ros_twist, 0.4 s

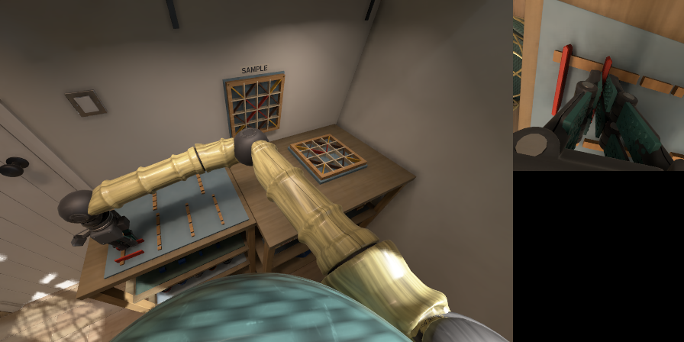R 437 425 839, 0 1 -100, 95 32 0, 5. Base. Camera 131 -9 1455, 71 -8 -70, -11 -99 0

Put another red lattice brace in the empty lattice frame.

twist: {linear: {x: 0.000, y: -0.002, z: 0.050}, angular: {x: 0.00, y: 0.00, z: 0.00}}
gripper: {position: 0.000}
cmd_vel: {linear: {x: 0.000, y: 0.000}, angular: {z: 0.000}}
